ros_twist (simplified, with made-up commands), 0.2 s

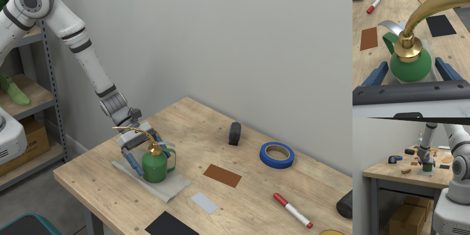R 349 -543 51, -2 -82 -57, -100 2 0, 102. Camera -229 -1118 781, 63 54 -57, 67 -74 4

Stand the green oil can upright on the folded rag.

twist: {linear: {x: -0.001, y: 0.032, z: 0.023}, angular: {x: 0.00, y: 0.00, z: 0.00}}
gripper: {position: 0.102}
